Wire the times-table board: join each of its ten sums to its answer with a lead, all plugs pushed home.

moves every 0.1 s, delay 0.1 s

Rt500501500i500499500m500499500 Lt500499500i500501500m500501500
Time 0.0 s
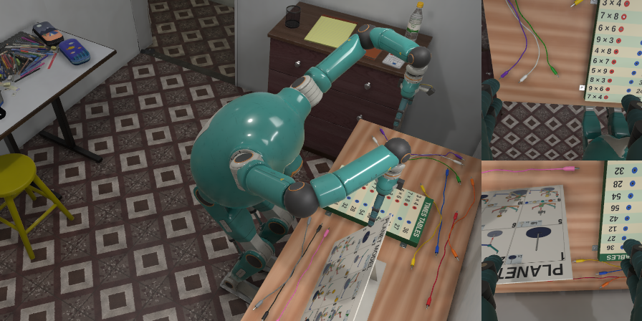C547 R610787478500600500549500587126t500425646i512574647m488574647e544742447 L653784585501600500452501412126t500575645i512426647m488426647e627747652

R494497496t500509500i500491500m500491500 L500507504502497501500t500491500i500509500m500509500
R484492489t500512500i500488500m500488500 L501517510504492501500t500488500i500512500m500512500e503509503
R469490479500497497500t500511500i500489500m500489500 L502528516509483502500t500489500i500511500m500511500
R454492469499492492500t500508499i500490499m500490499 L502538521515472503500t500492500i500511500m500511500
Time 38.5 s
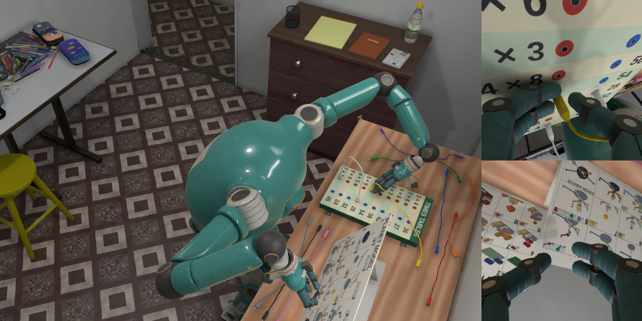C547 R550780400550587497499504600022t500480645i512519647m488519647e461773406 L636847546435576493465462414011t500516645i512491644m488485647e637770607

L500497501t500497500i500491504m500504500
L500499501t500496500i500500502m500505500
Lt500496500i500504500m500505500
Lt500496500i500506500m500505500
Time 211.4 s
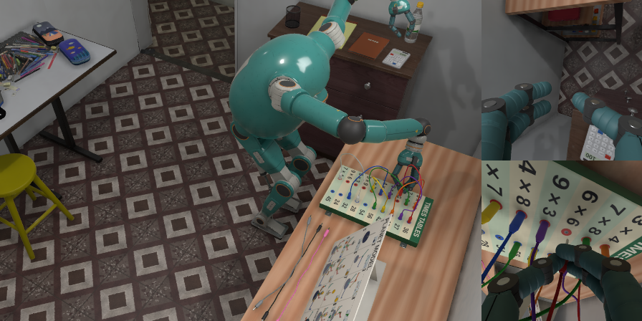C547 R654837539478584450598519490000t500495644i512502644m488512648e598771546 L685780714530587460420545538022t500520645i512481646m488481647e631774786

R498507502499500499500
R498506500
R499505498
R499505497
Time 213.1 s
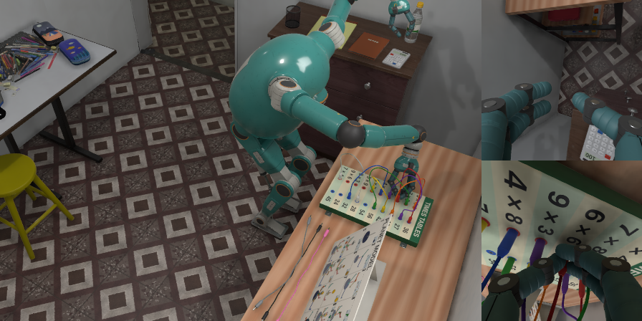C547 R653846539479583448598518489000t500496643i512502644m488511647e598776546 L685780714530586460419546538022t500520645i512481646m488481647e631774786

Rt500516490i500489494m500480491
Rt500517490i500488494m500479491
R496508501
R496507501501500501500t500513493i500492496m500484494
R498504501t500504498i500498499m500494498
R500500500500500500500t500499500i500501500m500501500e500495501
R500500500t500498500i500502500m500502500e500495501
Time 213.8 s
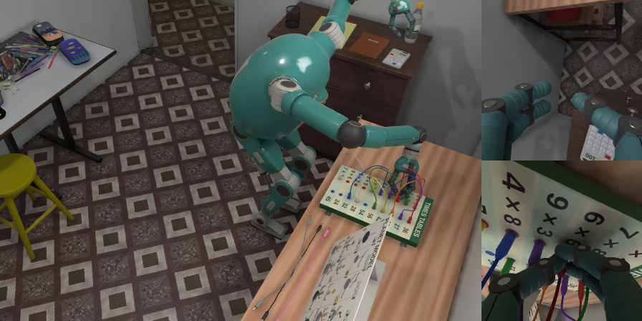C547 R653846539478583449598519489000t500496643i512502644m488511647e599776546 L685780714530587460419545538022t500520645i512481646m488481647e631774786

R500500500t500497500i500503500m500503500e500500500
R500499501t500496500i500504500m500504500e500500500
R501498502t500489502i500512502m500509500
R503495505t500488502i500513502m500507500
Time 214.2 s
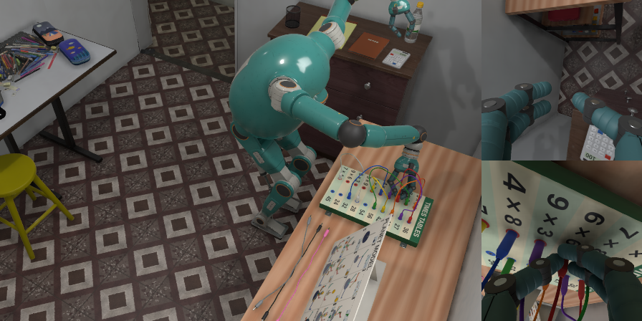C547 R653846539478583448598519489000t500493643i512505644m488515647e599775546 L685780714530587460420545538022t500520645i512481646m488481647e632774786

R504493507t500490502i500511502m500503500
R505490510i500507501
R505488512t500494501i500506501m500502500
R505488512t500487501i500513501m500511500
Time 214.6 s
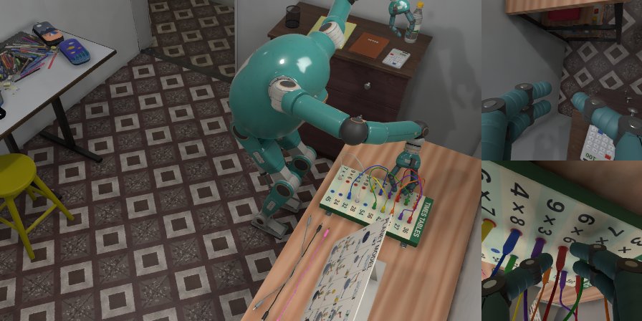C547 R655842543478583448598519489020t500481645i512517646m488519647e600774548 L685780714530587460420545538022t500520645i512481646m488481647e631774786

R505488512t500480500i500520500m500519500
R504490510t500475500i500526500m500525500
R504492508t500480500i500521500m500520500
R503494507
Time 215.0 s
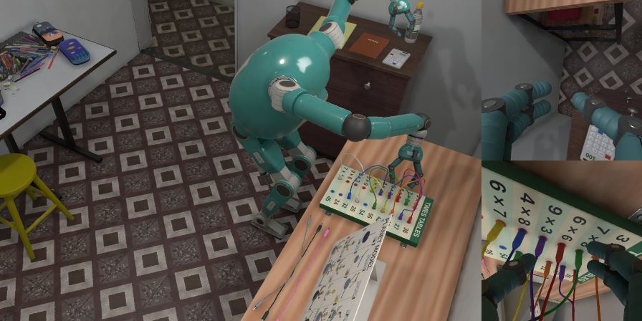C547 R657837547478583448598519489063t500459646i512539647m488540647e602772550 L685780714530587460420545538022t500520645i512481646m488481647e631774786

R502494506
R502495505
R502496505
R502496504
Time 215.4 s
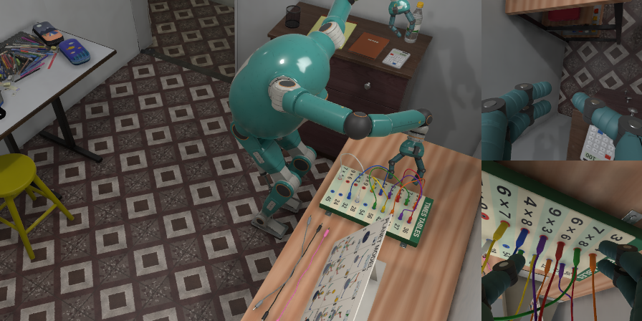C547 R658835550478583448598519489080t500451646i512548647m488548647e604771551 L685780714530587460419545538022t500520645i512481646m488481647e631774786

R502497503
R501498503
R501498502
R501498502
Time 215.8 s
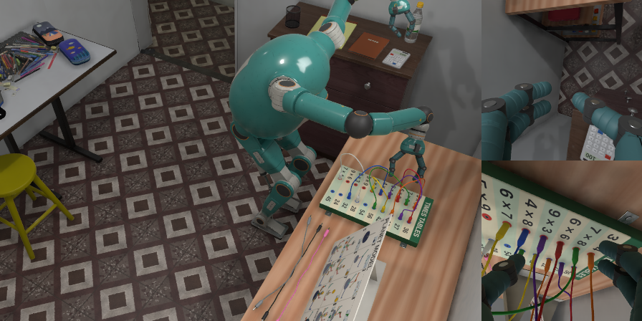C547 R659833551478583448598519489080t500451646i512548647m488548647e605770552 L685780714530587460419545538022t500520645i512481646m488481647e631774786

R501497503
R502495505e503494504
R503493507e503488508
R504489511e505486510
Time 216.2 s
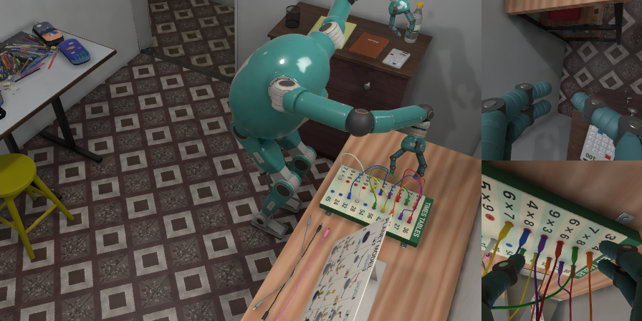C547 R660832553478583448598519489080t500451646i512548647m488548647e605769554 L685780714530587460420546538022t500520645i512481646m488481647e631774786

R505487514e507487512
R507485516e508487514
R507483516e508486515
R506486515e507488514
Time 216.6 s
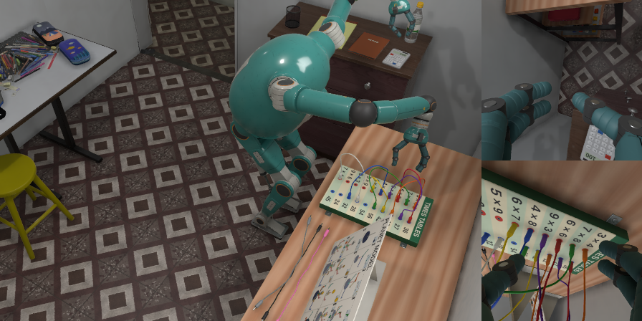C547 R662826559478583448598519489080t500451646i512548647m488548647e608763559 L685780714530586460420546538022t500520645i512481646m488481647e631774786

R505488512e504488512
R504491509e504489511
R502494506e503492508
R501497503e502495505
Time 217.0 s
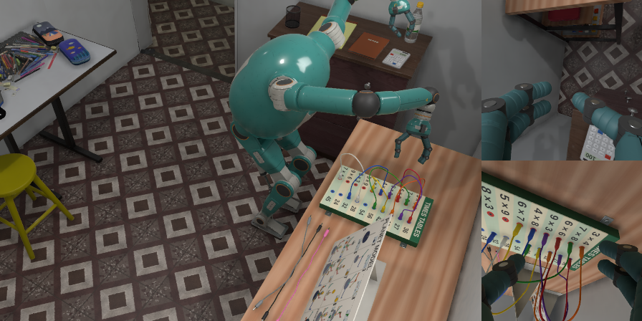C547 R664821564478583449598519489080t500451646i512548647m488548647e610758564 L685780714530586460420546538022t500520645i512481646m488481647e631774786

Re501498502
R500500500
hold
R500498500t500505500i500496500m500497500
R499491499501500500500t500513500i500489500m500489500
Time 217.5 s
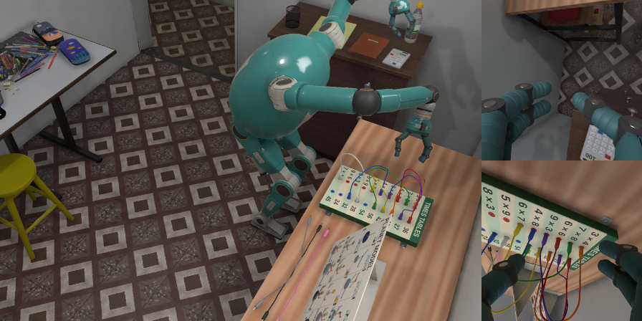C547 R664820565478583449598519489080t500451646i512548647m488548647e611756565 L685780714530587460419545538022t500520645i512481646m488481647e631774786

R498481497503500499500t500512500i500488500
R497468495507500496500i500488500m500488500
R495458493511499493500t500511500i500488500m500488500
R491455489513499492500t500512500i500488500m500488500
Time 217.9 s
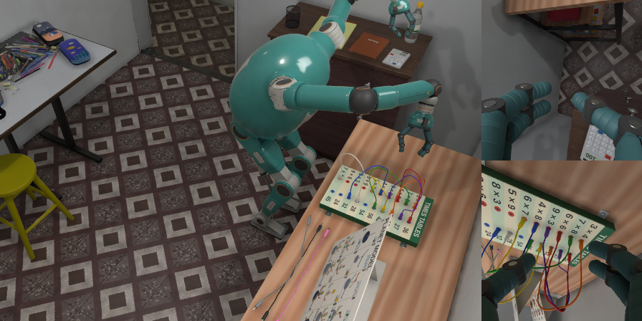C547 R663810563482588455598515491055t500463646i512535647m488536647e607752563 L685780714530587460419545538022t500520645i512481646m488481647e631774786

R489459486514499492500t500513500i500487500m500487500
R490472487511500494500t500503499i500498499m500498499e473489483
R492485490507500496500t500508497i500493498m500493498
R496494494t500504500i500496500m500496500
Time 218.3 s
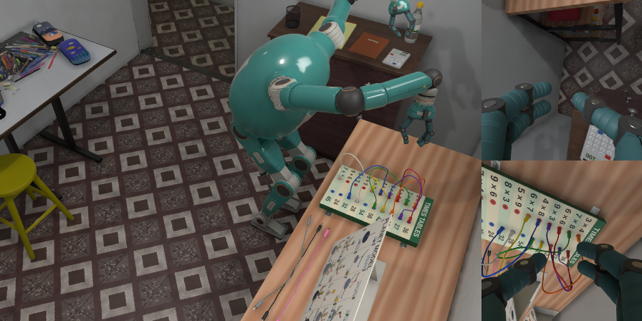C547 R659795558493596472600506494033t500475646i512525647m488525647e594746554 L685780714530586460420546538022t500520645i512481646m488481647e631774786

hold
R501500500500500500500t500502501i500497501m500497501
Rt500508497i500494498m500494498
Rt500501500i500499500m500499500
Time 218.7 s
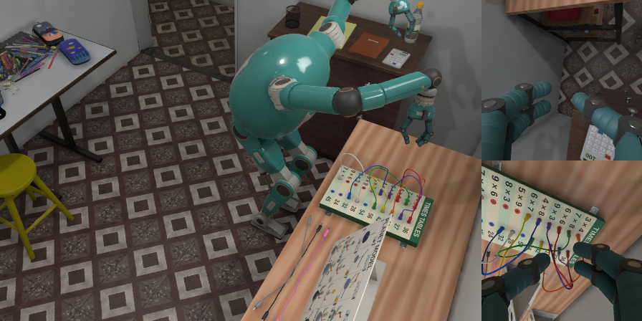C547 R659794558494596473600505494024t500479645i512520647m488520647e591745552 L685780714530587460419545538022t500520645i512481646m488481647e631774786

Rm500499500 B498498500
Rm500501501 B496494500
B493488500
B490483500
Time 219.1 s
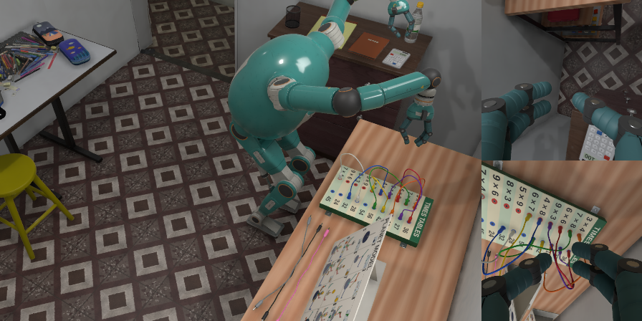C547 R657794557494596473600505494021t500480645i512519647m488519647e590746552 L684780714530587460419545538022t500520645i512481646m488481647e630774786

B487479500
B485475500
B483472500
B482469500
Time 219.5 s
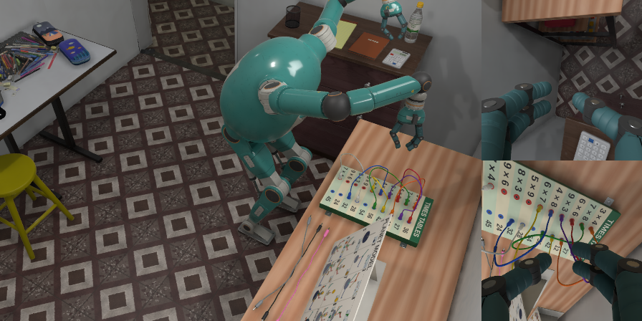C547 R647794551494596473600505494022t500480645i512519647m488519647e581746546 L674780708530587460419545538022t500520645i512481646m488481647e621774781

B480467500
B479465500
B479464500
B479463500
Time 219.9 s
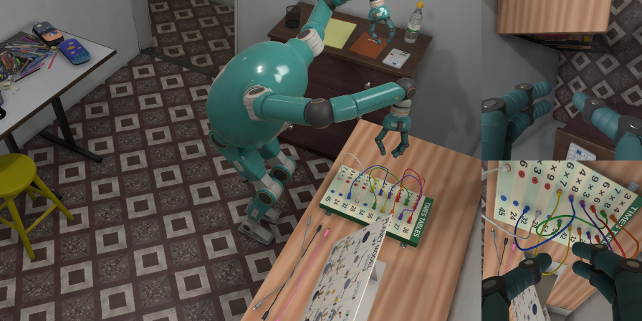C547 R632794542494596473600505494022t500480645i512519647m488519647e567746538 L658780699530586460419545538022t500520645i512481646m488481647e607774772

B478464500
B479465500
B480467500
B481469500
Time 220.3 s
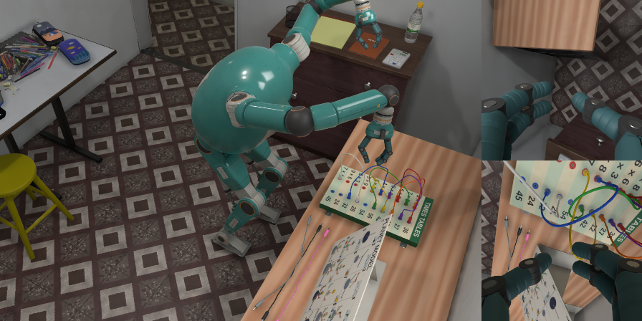C547 R616794533494596473600505494022t500480645i512519647m488519647e551746528 L642780689530586460420546538022t500520645i512481646m488481647e591774763

B483472500
B485475500
B487479500
B490483500
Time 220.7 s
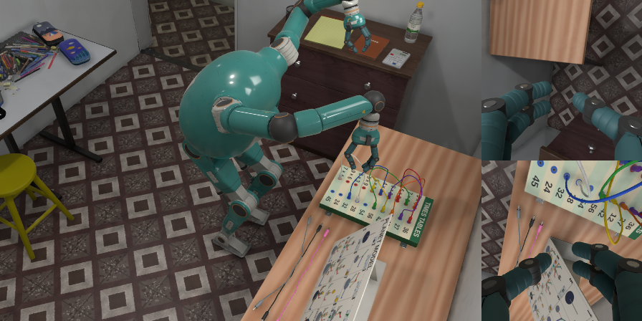C547 R604794526494596473600505494022t500480645i512519647m488519647e538746521 L630780682530587460420546538022t500520645i512481646m488481647e578774755

B493487500
B496492500
hold
hold
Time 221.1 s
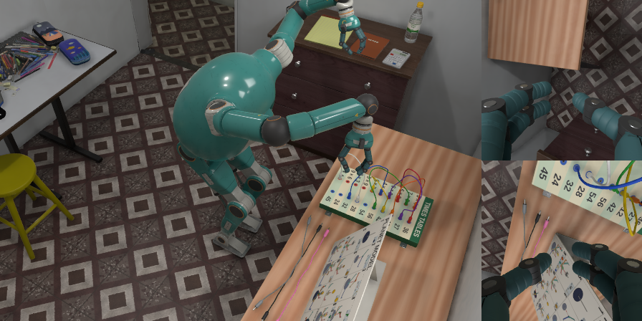C547 R599794522494596473600505494022t500480645i512519647m488519647e532746517 L625779679530587460420546538022t500520645i512481646m488481647e572774752

hold
hold
hold
R492495491505500497500
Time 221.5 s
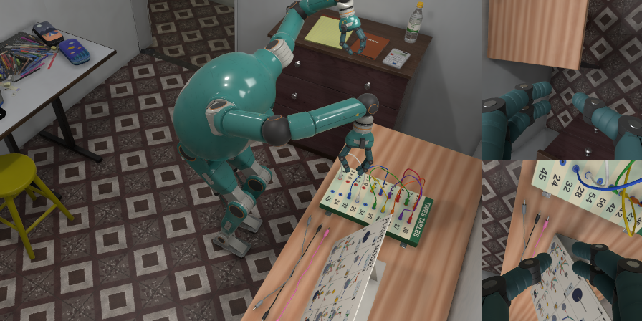C547 R599794523494596473600505494022t500480645i512519647m488519647e532746517 L626780680530587460419545538022t500520645i512481646m488481647e572774752

R484490480510499494500
R472492465517499490500
R464500455523499487500
R464516454526498485500e431525466
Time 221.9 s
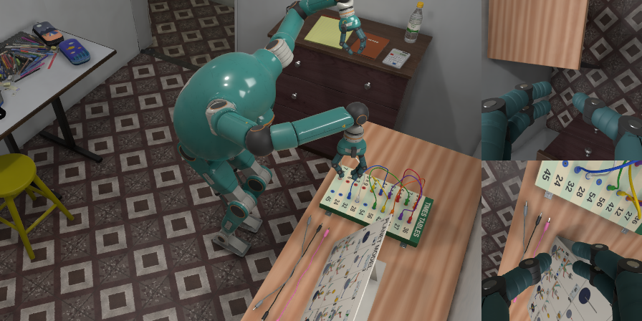C547 R590791512506600492600494495022t500480645i512519647m488519647e519748508 L626780680530586459419546538022t500520645i512481646m488481647e572774752

R469533460526498485500e436527476
R477548471525499485500
R484557480525499485500
R489561486524498486500
